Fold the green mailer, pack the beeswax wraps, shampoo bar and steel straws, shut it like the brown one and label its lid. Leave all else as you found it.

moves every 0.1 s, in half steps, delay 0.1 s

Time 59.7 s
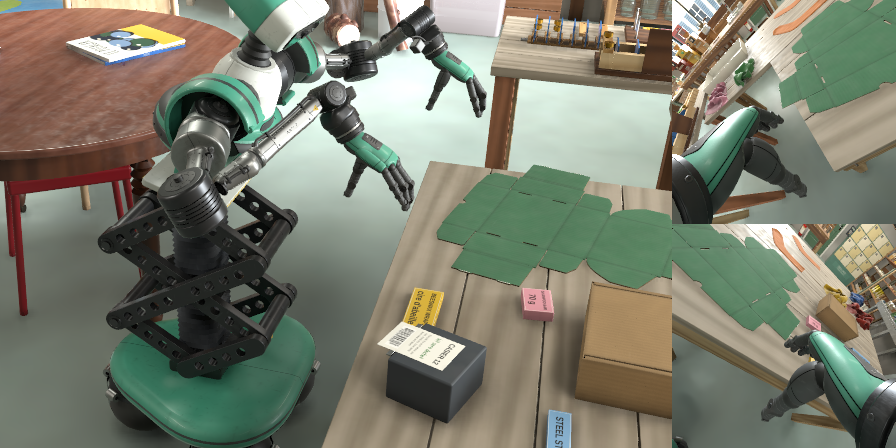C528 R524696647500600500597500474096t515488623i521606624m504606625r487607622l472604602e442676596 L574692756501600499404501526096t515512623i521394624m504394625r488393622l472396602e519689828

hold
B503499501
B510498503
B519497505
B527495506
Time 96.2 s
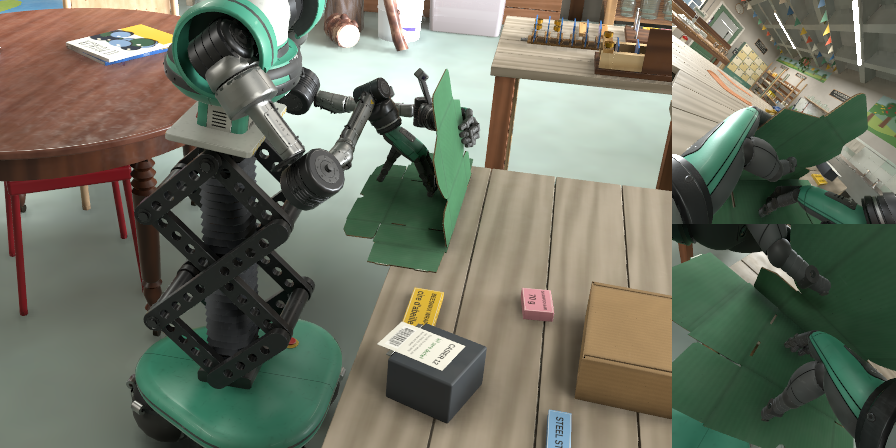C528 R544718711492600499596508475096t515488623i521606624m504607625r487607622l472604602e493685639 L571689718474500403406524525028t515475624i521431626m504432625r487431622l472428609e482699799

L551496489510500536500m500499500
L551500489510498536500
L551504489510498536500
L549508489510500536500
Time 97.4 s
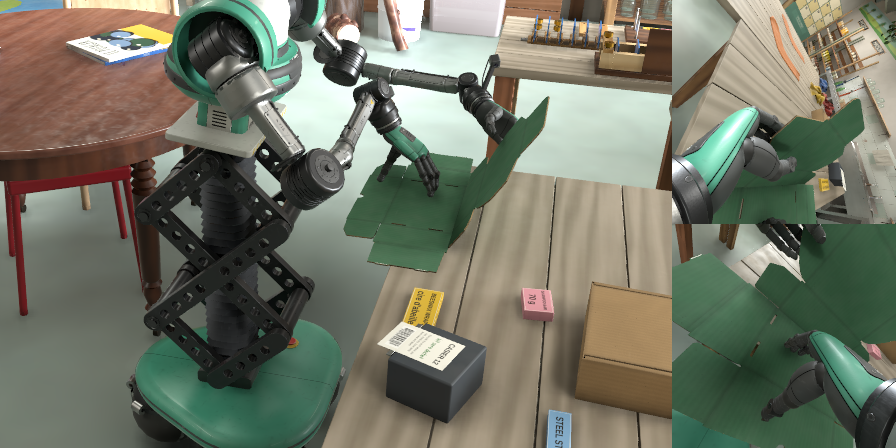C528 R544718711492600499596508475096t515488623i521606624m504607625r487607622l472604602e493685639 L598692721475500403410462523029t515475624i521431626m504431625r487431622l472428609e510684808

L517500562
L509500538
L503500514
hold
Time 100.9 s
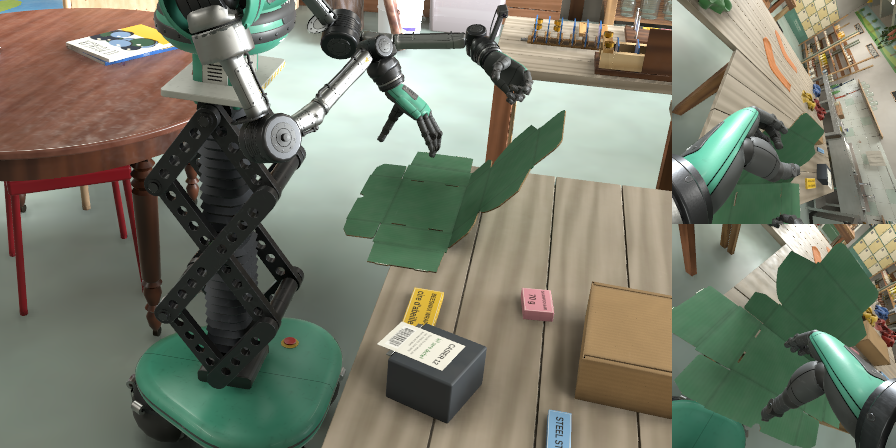C528 R544694711490599500596510475096t515488623i521606624m504606625r487607622l472604602e472671655 L601666733475500403410462523047t515492627i520412628m506448608r488446610l475441605e507662797

Lt500515497m501505475r501508467l502513461
Lm501502492r501500482l500501479
Li499499500m500500496l500499492
Ll500499497
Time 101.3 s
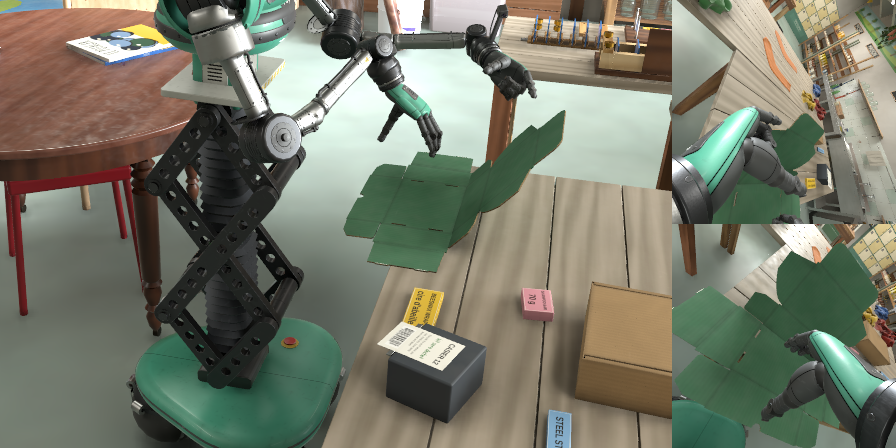C528 R544694711490599500596510475096t515488623i521606624m504606625r487607622l472604602e472671655 L601666734475500403410462523071t515512623i516394624m506457577r490460568l479461563e507662798

Rm500499500 Lr500500499l500500498
Ri498500500m500481499r500489501l500498501 Ll500500499
Ri496500500m500456485r500458494l502476507
Ri495500500m501446462r502437467l506446496
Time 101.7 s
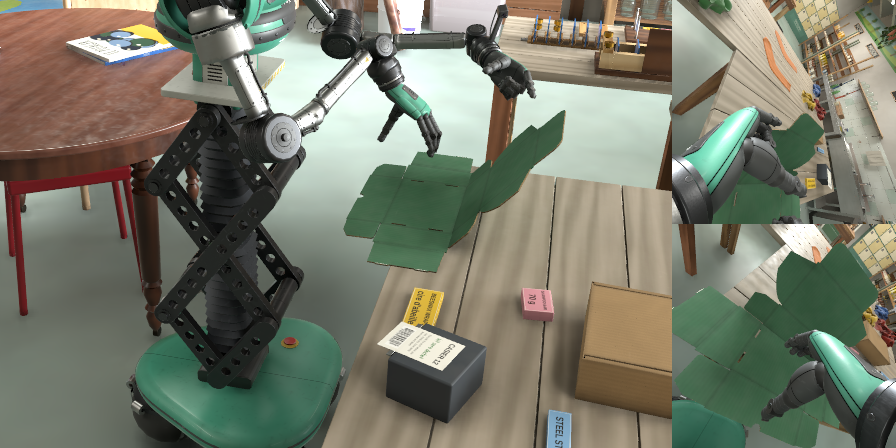C528 R544694711490599500596510475096t515488623i520606624m504592625r487598622l472602604e472671655 L601666734475500403410462523071t515512623i515396624m506456574r490460567l478461560e507662798

Rm502461457r503451448l507440468
Rm502484471l505464455
Rm501496488l501491466
Rm500499494l500501485
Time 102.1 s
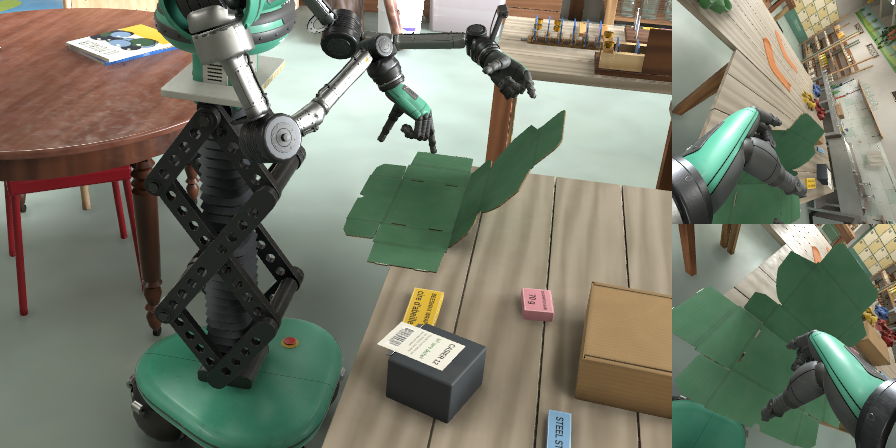C528 R544694711490599500596510475072t515488623i516606624m506544580r490539572l479537569e472671655 L601666734475500403410462523071t515512623i515396624m506456574r490460567l478461560e507662798

Rm500500495r500501495
Rm500500497l500500497
Rr500500498
Rr500500499
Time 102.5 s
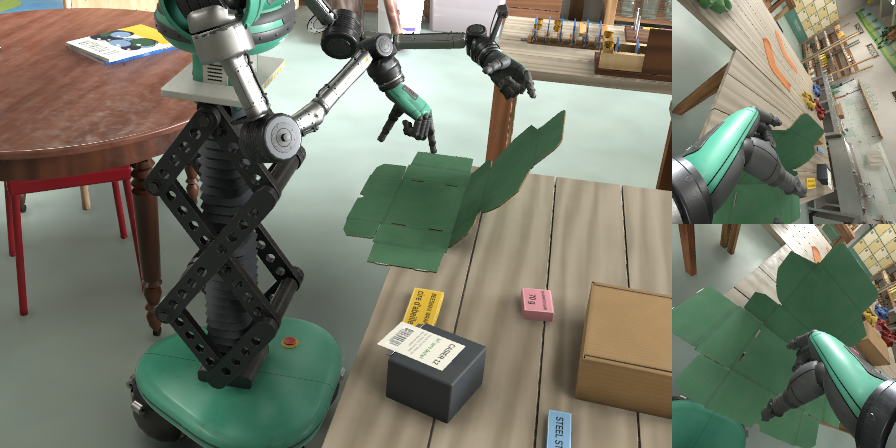C528 R544694711490599500596510475072t515488623i516606624m506543574r490540566l478539560e472671655 L601666734475500403410462523071t515512623i515396624m506456574r490460567l478461560e507662798

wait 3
R505506493497484501500 L500508500505504487500
R507514486497468501500t500502501i499498501 L500516500509506476500t500495502i499503501
R510518480497462501500t500504501i499496501 L501520498511506470500t500491502i500504501r500500499l501500499
R510518480498462499500t500504501i500496501 L501522498511506470500t500486503i500509502m501500498r500500497l501499498
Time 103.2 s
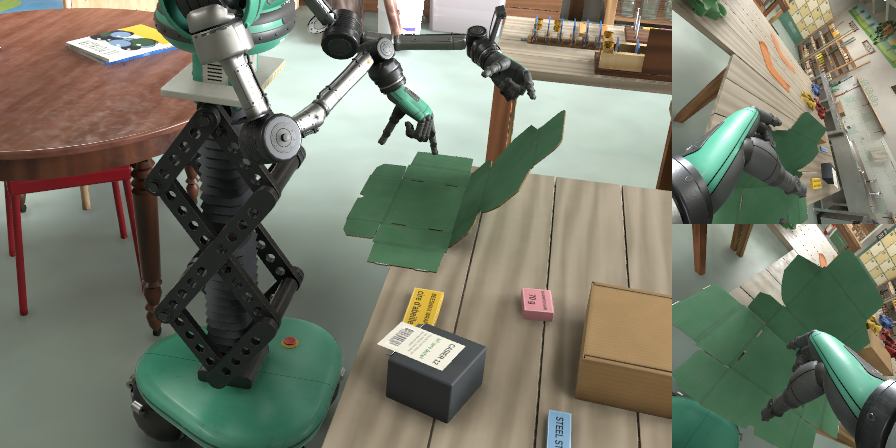C528 R545695710489599497598510486071t515488623i515605624m506543574r490540566l478539559e472671652 L601668734473505404408469524070t515511623i515397625m506456574r490460567l478461560e507662797

R510516480496460499500t500507502i500495502 L500520500511508470500t500498501i500502501m501500500r499500500l500500499
R509516482496460500500t500503501i500495501 L499520502511508470500i500501500m500500501r500500501
R511516483497462501500t500503500i500494500 L499520502511506470500t500502499i500502499l500500501
R511516481497462501500 L499522502511506470500
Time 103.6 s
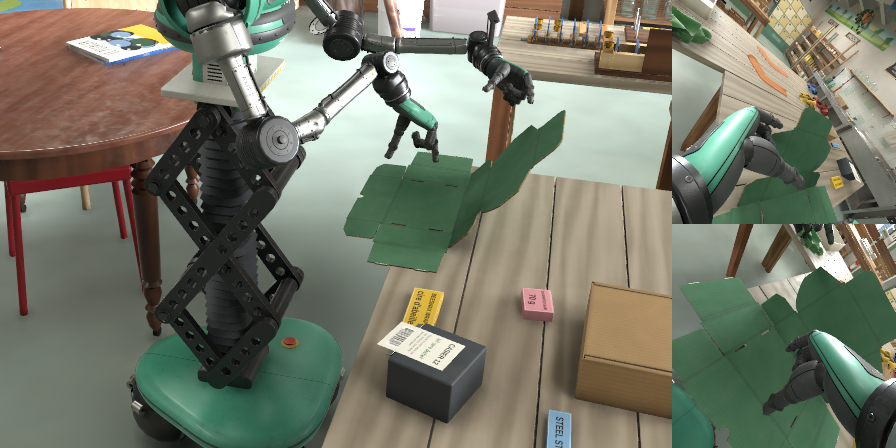C528 R547699706491599491598510514061t515495625i515598626m506543574r490540566l478539559e471669644 L601673734471519406405488527060t515504625i515402626m506456574r490460566l478461559e508662795

R510516480498462499500t500502499 L499522502511508470500t500498499
R510516480498462499500t500505500i500498500 L500520500511508470500t500497500i500502500
R509516482496462500500t500504500i500495500 L498520499511506470500t500496500i500505500
R509516482496462500500t500504500 L498520499511506470500t500496500
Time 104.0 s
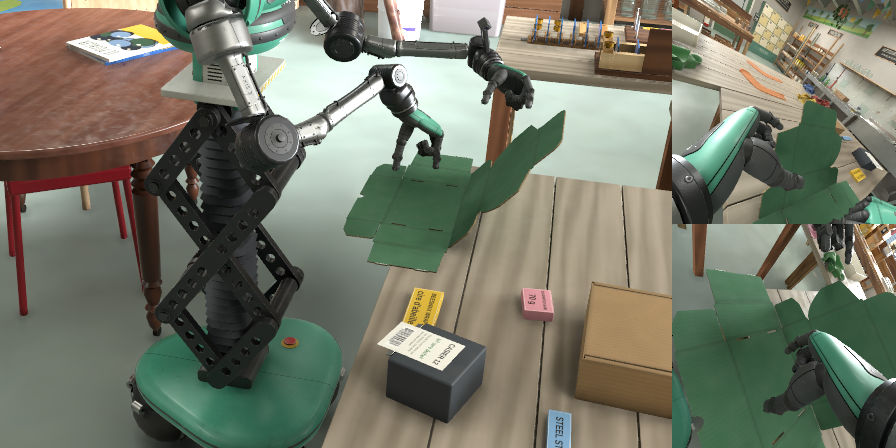C528 R549703702494599487591511541055t515498625i515594625m506543574r490540566l478539559e472666637 L601679734472533410405507532056t515502625i515406625m506456574r490460566l479461560e509662793

R509516482498462499500t500504500 L497520501511506472500t500496500
R509518482498462499500t500506500i500496500 L497520501511508472500t500494500i500504500
R510518480497462501500t500504500i500494500 L498520499511508470500t500496500i500506500
R510516480497462501500t500503500 L498518499511506470500t500497500
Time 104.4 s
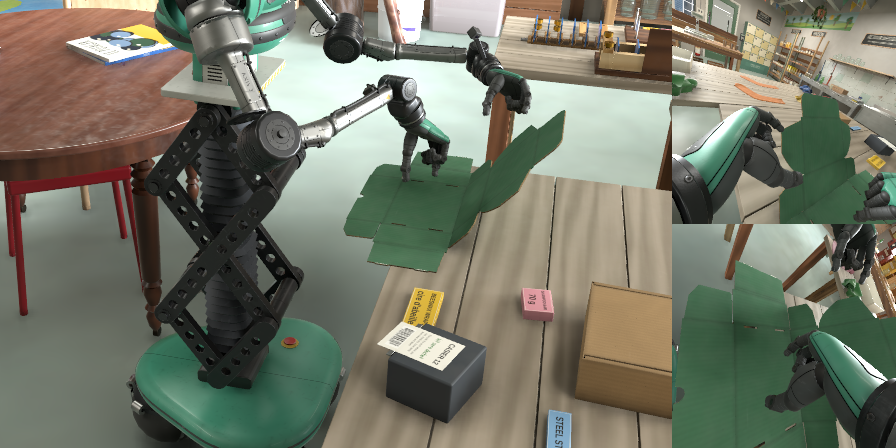C528 R551706698499598482576512564047t515504625i515589625m506543574r490540566l478539559e473663632 L601684734477546414410524537048t515497625i515411625m506456574r490460566l479461560e508663792

R510516480496462500500t500503500 L497520501511506470500t500497500
R509516482496462500500t500506500i500496500 L496522500511506470500t500494500i500504500
R509516482496462500500t500510500i500495500 L496522500509508469500t500491500i500505500
R510516480498462499500t500510500i500495500 L496522500509508471500t500497500i500505500
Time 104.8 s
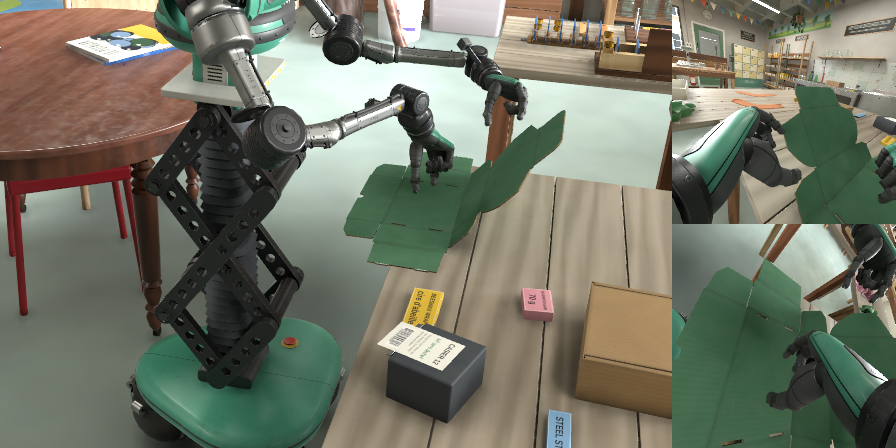C528 R554710694504598480555515582040t515509625i515583625m506543574r490540566l478539559e476659629 L601688734484557420419540544040t515492625i515417625m506456574r490460566l479461560e508664791

R510516480498462499500t500502500i500495500 L498520499511506472500t500497500
R507518481497464501500t500502500i500496500 L498522499511506470500t500495500i500504500
R504524489497476501500t500503500i500496500 L497522501511508470500t500492500i500505500
R501532496t500515498i501486498m500500497r500501498l501501498 L496522500511508470500t500496500i500505500
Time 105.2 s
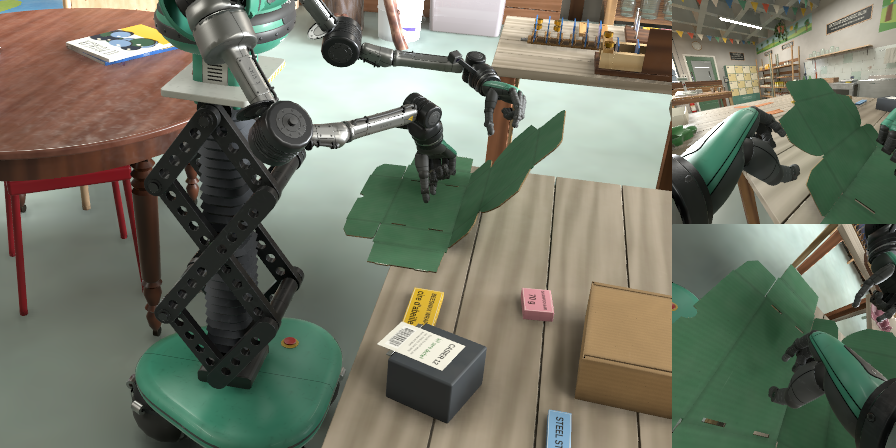C528 R556714690509597479530517594029t515516625i515577625m506543574r490540566l478539559e479657627 L601693735494566425432552551031t515486625i515422625m506456574r490460566l479461560e507664790

R500526500t500502500i500498500m500501500r500501500l501500500 L498520499511506470500t500500499i500501500
R498516499t500497500i500504500m500500501r500500501 L498522499511506470500t501492499i501508499m500500499r500500499l500500499
R498512499i499508501l500500501 L497522501511508470500t500498500i500502500m501500500r499500500l501500500
R498516499i499510501 L496524500511508472500t500495500i500506500m500500501
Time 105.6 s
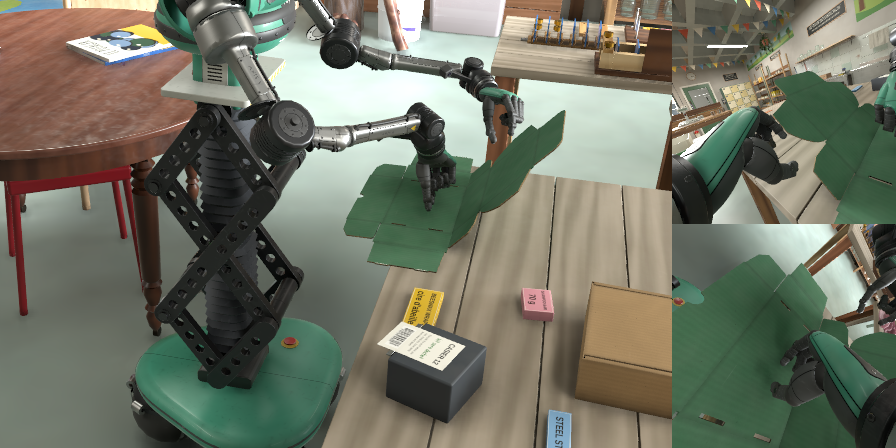C528 R556718689510597479526517595019t515521624i516568624m506544574r490540566l479539559e479657628 L601698735506572431447561559023t515480624i516427625m506456574r490460566l479461559e506665788

R498516499i499511502 L498524499511506472500t499492500i499509500m500500501
Ri499513502 L500526500509506469500t500495499i500504499m500500499
R499516497497500501500i498515503 L500526500509508469500t501481495i502517495m500500497r500500498l500500498
Ri498517503 L499528497511508472500t500498500i500503500m499500500r501500500l500501500
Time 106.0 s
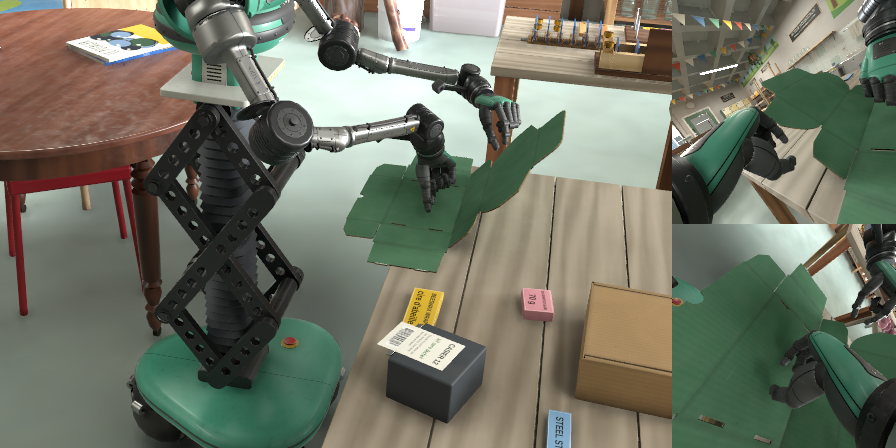C528 R556719689511597480526516595022t515519624i516567623m506543574r490540566l479539559e479657629 L600704735519574436464566566011t515472624i515436625m506456574r490460566l479461560e505666787

Ri498519503 L498530489508506478500i499498502m500500501l500500501
R499516497i498521502 L494536476506504485500t499504503i499496503r500500501l500500501
Ri498522502 L493540463t500497499i500503499
Ri498524502 L488542459t502485496i503516495m500500497r500500497l500500498
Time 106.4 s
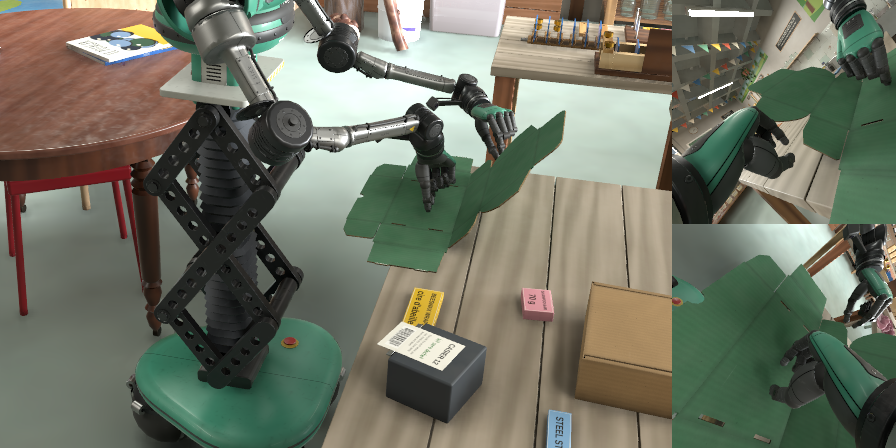C528 R556718689511597480526516595022t515519624i516567624m506543574r490540566l479539559e479657628 L600710733529574439479567571006t515469624i515438626m506456574r490460566l479461560e505667784

Ri498525501 L472526483t500499500i500499500m499500500r500499500l501500500
R498518499i498527501 L455508513i499494502m500500501r500500501
Ri497528500 L445500522t499506502i498492502l500500501
Ri497529500 L437502513e430524532
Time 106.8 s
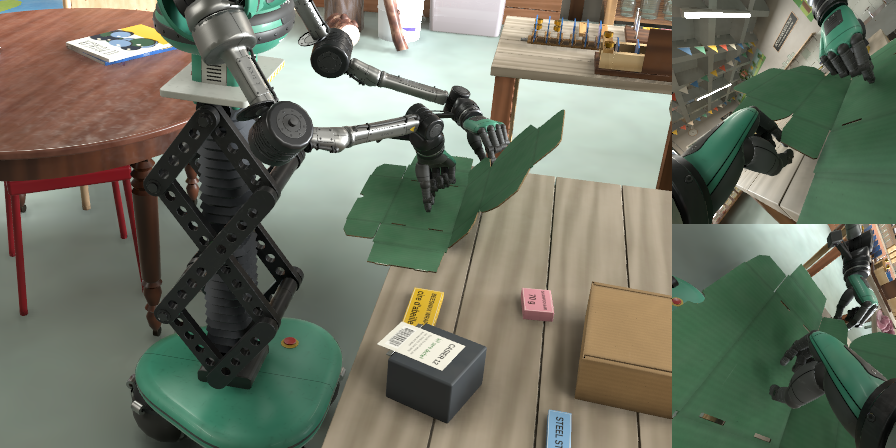C528 R556718689511597480526516595022t515519624i516568625m506543574r490540566l479539559e479657628 L594715729529574439479567572001t515464623i516440625m506456574r490460566l479461559e500670783

Ri497530500 L442494495
Ri497531499 L449486481
Ri497532499 L460482466
Ri497533499 L469486452
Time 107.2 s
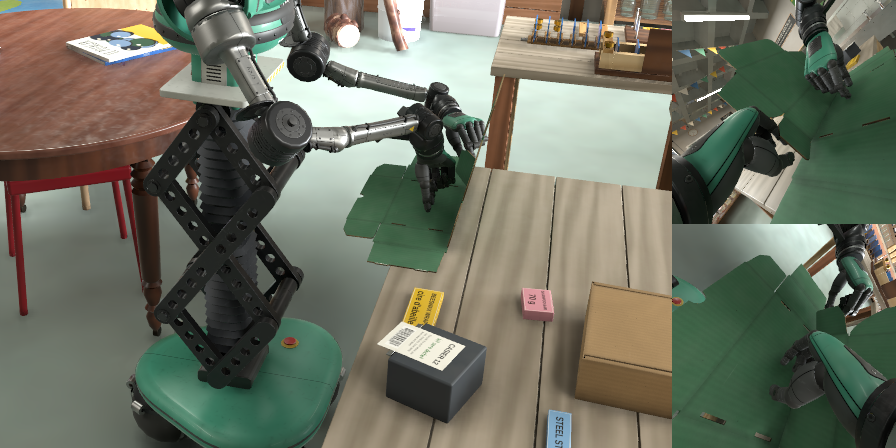C528 R556718689511597480526516595023t515519624i515569625m506543574r490540566l479539559e479657628 L582713729529574440479566572004t515467624i515439625m507456574r490460566l478461560e486674788

Ri498531498 L477492442i500500501
L486500441
L494508442500500500500e501502485
L500512449e513498494
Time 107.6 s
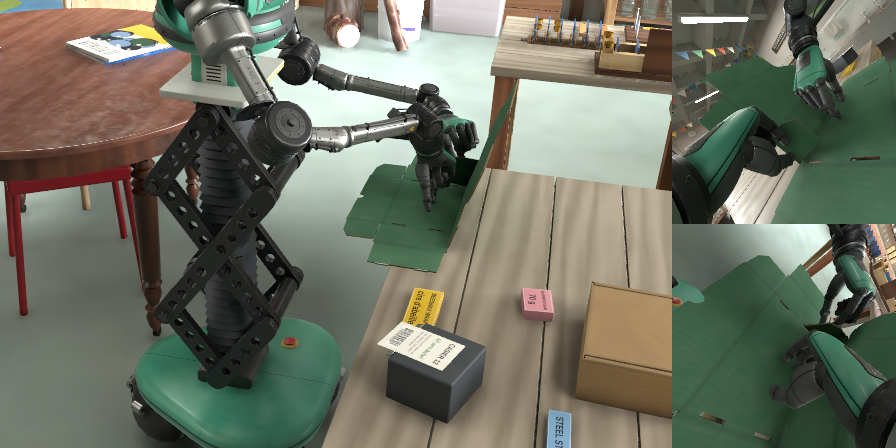C528 R556718689512597480526516595027t515519624i514577625m506543574r490540566l479539559e478657628 L576711718529574440479567572003t515467624i516441626m507456574r490460566l478461560e481676785

L504510472i499498500e511498500
Ri500524498 L505506491
Ri500523499 Li500498500
Ri501522499
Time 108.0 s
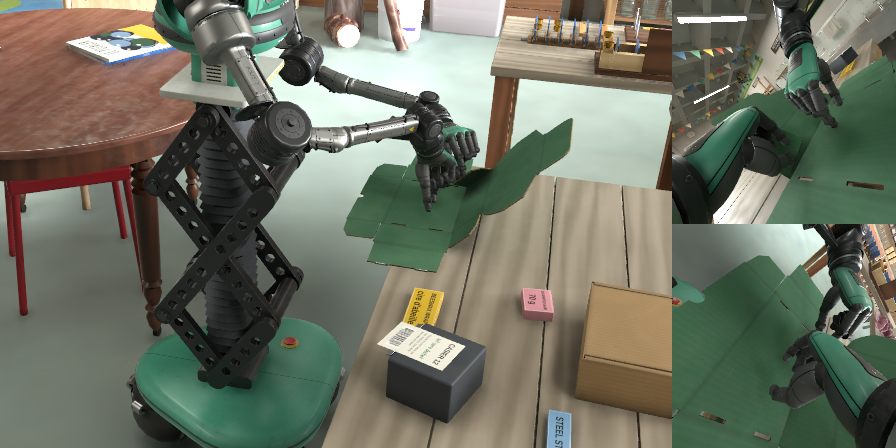C528 R556718689512597481526515595028t515519624i514579625m506543574r490540566l479539559e478657628 L575713711529574440479567572004t515467624i515439626m507456574r490460566l478461560e483676785

Ri501521499
Ri501521499 L504502501
Ri501520499
Ri501519499 L507504505
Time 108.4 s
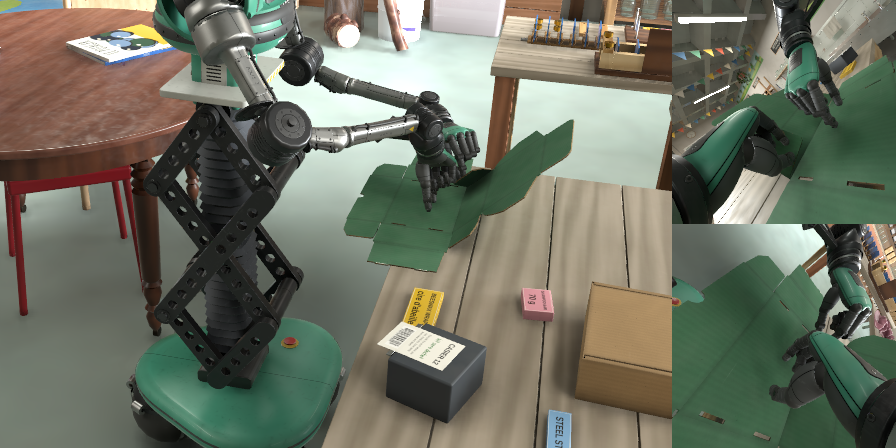C528 R556718689512597481526515595028t515518624i514579626m506543574r490540566l479539559e478657628 L575713711529574440479567572004t515467624i516439626m507456574r490460566l478461560e483676784

hold
Ri501518500
Li499500499
Ri501517500
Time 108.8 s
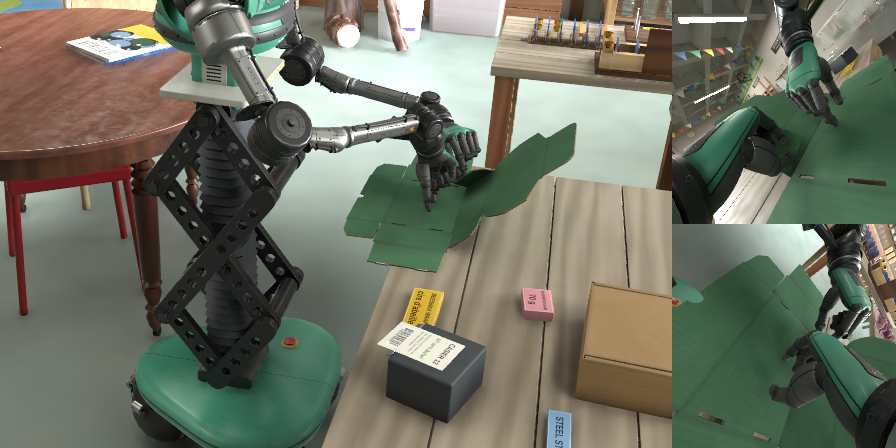C528 R556718689512597481526515595027t515518624i515578625m506543574r490540566l479539559e478657628 L576713712529574439479567572004t515467624i516438626m507456574r490460566l478461560e483676784

L504500512
L506488551
Ri501516500 L504482585i499500500
L496488595500498494500i500500501
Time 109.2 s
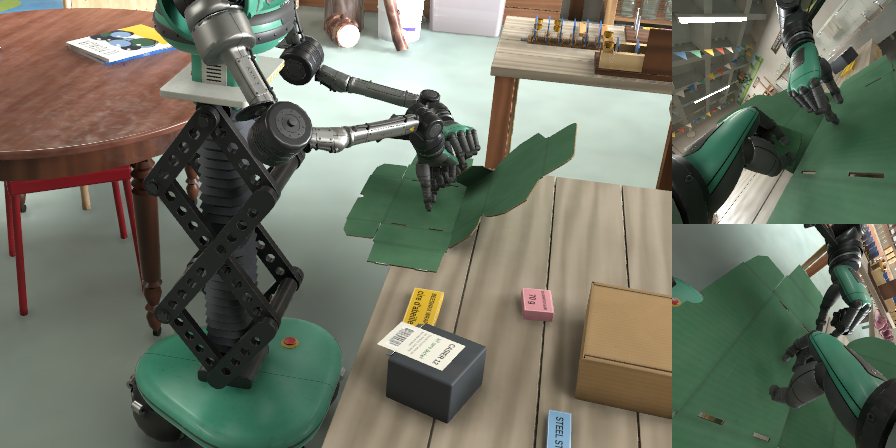C528 R557718689512597481526515595027t515518624i515577626m506543574r490540566l479539559e478657628 L576712716529574440479567572004t515467624i515439625m507456574r490460566l478461560e483675787

L477500583501498485500
Ri500515500 L447508568505496476500i500501500
L422510554506494468500
L412512548507492464500
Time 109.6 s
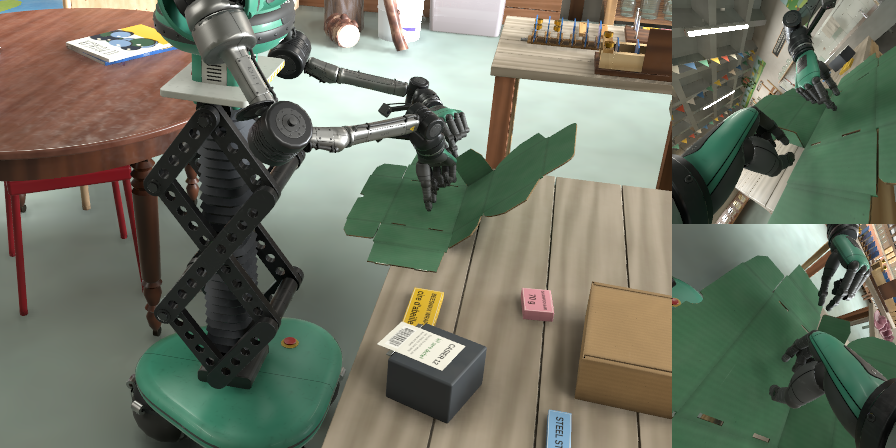C528 R557718689512597481526515595027t515518624i515577626m506543574r490540566l479539559e478657628 L571711734538572441485567572004t515467624i515439626m507456574r490460566l478461560e473675795

L412514548507492464500
Ri501514500 L411516550505492463500e396476504
L415524549505494463500e411470509
L422544550505494463500e435474503
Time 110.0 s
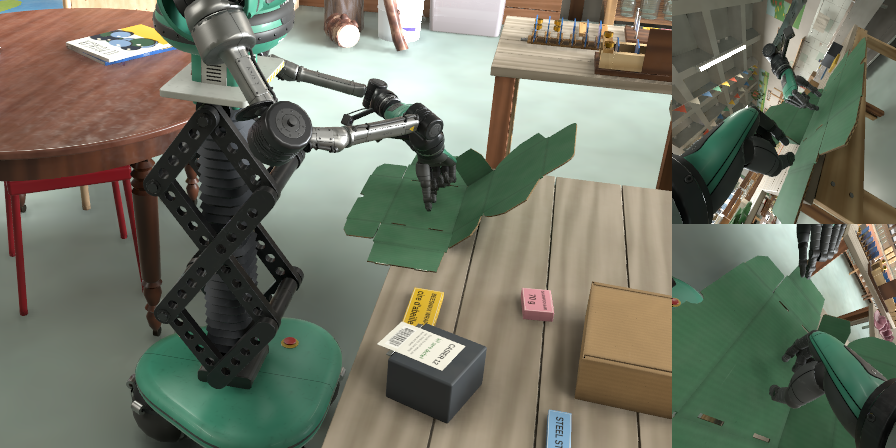C528 R556718689512597481526515595027t515518624i515577626m506543574r490540566l479539559e478657628 L552713745559562448498566575004t515467624i516440625m507456574r490460566l478461560e448672795

Ri501513500 L434562546506494466500e459488485
L445574533505494476500e482500474
L458572510503498486500e498508471
L466556477e502510473
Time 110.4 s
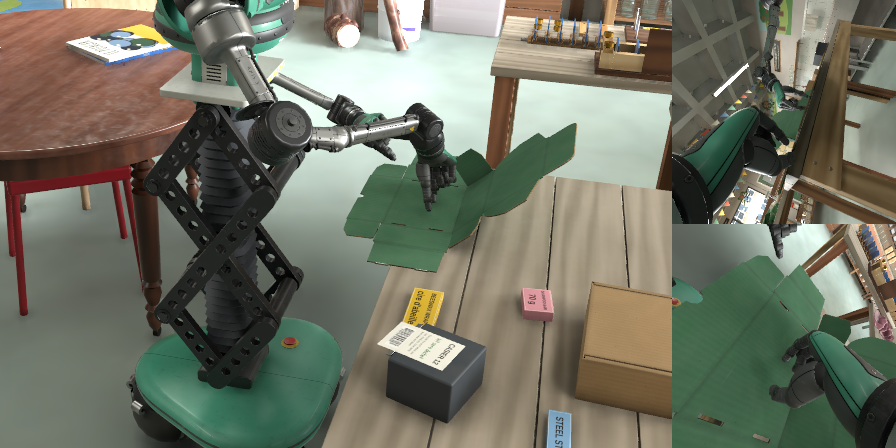C528 R557718689512597481527515595027t515518624i515577625m506543574r490540566l479539559e478657628 L538724754574548453509562578004t515467624i516440625m507456574r490460566l478461560e438669793

Ri501512501 L473538447500500500500e494506470
L476520427
Ri501512501 L480508418
L487496416
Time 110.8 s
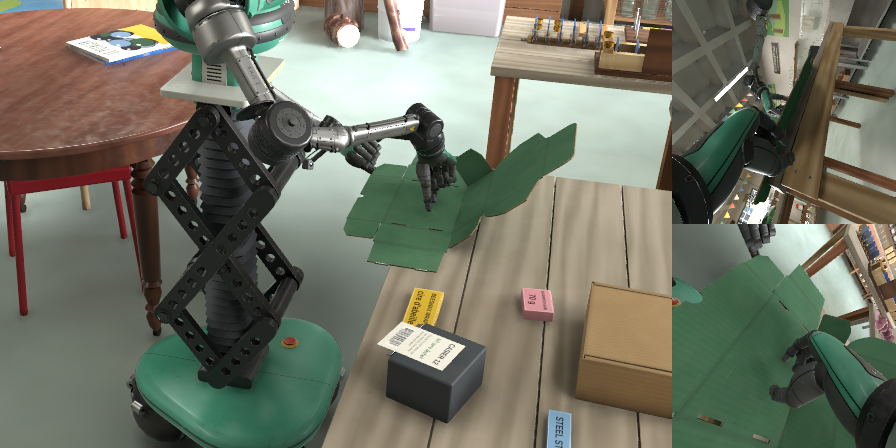C528 R557718689512597481527515595027t515518624i515576625m506543574r490540566l479539559e478657628 L531733745576546454511561578004t515467624i516440625m507456574r490460566l478461560e437670786

L490486424
Ri501511501 L492472441e478490485
L496458460e477486515
L503440475498502506500e480482537
